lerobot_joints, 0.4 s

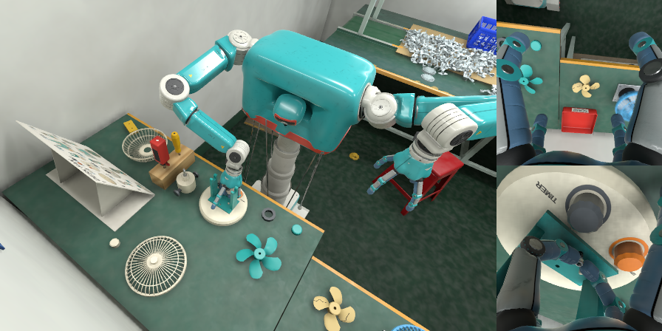R joints 80 26 -100 106 56 -68 16, 393 -54 36, 28 1 -96, -1 100 1, 6, tips 0 -9 111, 90 0 113, 0 11 111, -90 0 113. L joints 44 118 -21 131 126 -92 1, 262 397 368, -1 0 -100, -79 61 0, 124, tips 0 69 123, 69 0 124, 0 -69 124, -69 0 124. Torso joints 490. Base. Camera 823 265 901, -55 -31 -78, -57 82 8
{"right_j1.pos": 80.4, "right_j2.pos": 26.2, "right_j3.pos": -100.1, "right_j4.pos": 106.1, "right_j5.pos": 56.5, "right_j6.pos": -68.2, "right_j7.pos": 16.3, "right_grip.pos": 5, "right_thumb_x.pos": 0.0, "right_thumb_y.pos": -8.7, "right_thumb_z.pos": 110.8, "right_index_x.pos": 90.2, "right_index_y.pos": 0.0, "right_index_z.pos": 113.0, "right_middle_x.pos": 0.0, "right_middle_y.pos": 10.5, "right_middle_z.pos": 110.8, "right_ring_x.pos": -90.3, "right_ring_y.pos": 0.0, "right_ring_z.pos": 113.1, "left_j1.pos": 44.3, "left_j2.pos": 118.2, "left_j3.pos": -20.6, "left_j4.pos": 130.5, "left_j5.pos": 125.8, "left_j6.pos": -91.8, "left_j7.pos": 1.1, "left_grip.pos": 99, "left_thumb_x.pos": 0.0, "left_thumb_y.pos": 69.0, "left_thumb_z.pos": 123.3, "left_index_x.pos": 68.8, "left_index_y.pos": 0.0, "left_index_z.pos": 123.7, "left_middle_x.pos": 0.0, "left_middle_y.pos": -68.8, "left_middle_z.pos": 123.7, "left_ring_x.pos": -68.8, "left_ring_y.pos": 0.0, "left_ring_z.pos": 123.7, "t1.pos": 490.4, "forward.pos": 0.0, "left.pos": 0.0, "turn_left.pos": 0.0}

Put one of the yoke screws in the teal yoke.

{"right_j1.pos": 80.5, "right_j2.pos": 26.4, "right_j3.pos": -100.0, "right_j4.pos": 106.1, "right_j5.pos": 56.5, "right_j6.pos": -68.1, "right_j7.pos": 16.2, "right_grip.pos": 2, "right_thumb_x.pos": 0.0, "right_thumb_y.pos": -7.8, "right_thumb_z.pos": 110.2, "right_index_x.pos": 90.0, "right_index_y.pos": 0.0, "right_index_z.pos": 113.2, "right_middle_x.pos": 0.0, "right_middle_y.pos": 8.3, "right_middle_z.pos": 109.4, "right_ring_x.pos": -90.3, "right_ring_y.pos": 0.0, "right_ring_z.pos": 113.0, "left_j1.pos": 44.3, "left_j2.pos": 118.2, "left_j3.pos": -20.6, "left_j4.pos": 130.5, "left_j5.pos": 125.8, "left_j6.pos": -91.8, "left_j7.pos": 1.0, "left_grip.pos": 99, "left_thumb_x.pos": 0.0, "left_thumb_y.pos": 68.4, "left_thumb_z.pos": 123.5, "left_index_x.pos": 69.1, "left_index_y.pos": 0.0, "left_index_z.pos": 123.5, "left_middle_x.pos": 0.0, "left_middle_y.pos": -69.1, "left_middle_z.pos": 123.6, "left_ring_x.pos": -69.1, "left_ring_y.pos": 0.0, "left_ring_z.pos": 123.5, "t1.pos": 490.4, "forward.pos": 0.0, "left.pos": 0.0, "turn_left.pos": 0.0}
